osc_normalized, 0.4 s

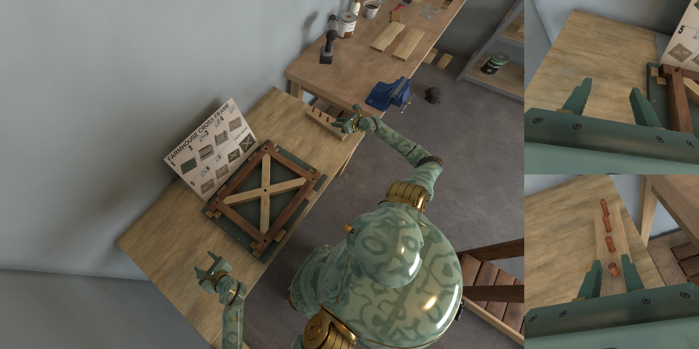R 473 -608 913, 81 -10 -58, -13 -99 0, 30. L 516 318 997, 82 0 -58, 0 -100 0, 60. Base. Camera 247 231 1912, 31 -32 -89, -79 -62 -5

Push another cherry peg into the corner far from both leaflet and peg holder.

[0.003, -0.002, 0.001, 0.000, 0.000, 0.000, 0.99, 0.000, 0.000, 0.000, 0.000, 0.000, 0.000, -0.08, 0.000, 0.000, 0.000]
